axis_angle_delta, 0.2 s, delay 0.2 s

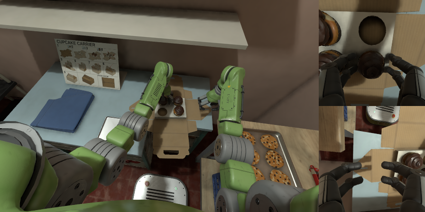R 548 -205 93, -2 14 -99, -14 98 14, 40, tips 18 -28 130, 18 28 131, -18 28 130, -18 -28 130. L 597 59 42, -1 0 -100, -12 99 0, 74, tips 19 45 147, 18 -45 146, -18 -45 146, -18 45 146. Base. Head 8 57. Camera 104 9 746, 54 8 -84, 14 -99 0

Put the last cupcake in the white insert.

right position: 0.0 0.0 0.0; gripper: 4.0; thumb: 0.0 0.0 0.0; index: 0.0 0.1 0.0; middle: 0.0 0.0 0.0; ring: 0.0 0.0 0.0
left position: -0.6 0.7 4.6; gripper: 7.4; thumb: 0.0 0.0 0.0; index: 0.0 0.0 0.0; middle: 0.0 0.0 0.0; ring: 0.0 0.0 0.0
